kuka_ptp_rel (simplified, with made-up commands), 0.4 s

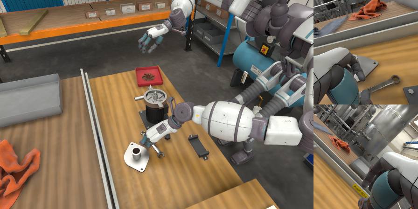R joints 151 73 -122 130 28 -51 70, 729 -299 957, 45 -8 -89, 88 21 43, 26, tips 21 35 153, 30 81 155, 6 82 155. L joints 110 46 -93 96 45 -53 85, 866 167 730, 6 -27 -96, -97 -24 0, 13, tips 24 -35 133, 26 -81 135, 9 -54 93. Torso joints 320. Base. Camera 1071 723 1528, -27 -68 -68, -93 36 2

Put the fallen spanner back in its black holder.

R: PTP_REL {A1 -0.03, A2 0.01, A3 -0.01, A4 0.02, A5 -0.05, A6 0.00, A7 0.03}
R: GRIP(26.5)
L: PTP_REL {A1 -2.01, A2 -0.70, A3 -0.49, A4 -1.26, A5 -2.96, A6 1.22, A7 1.61}
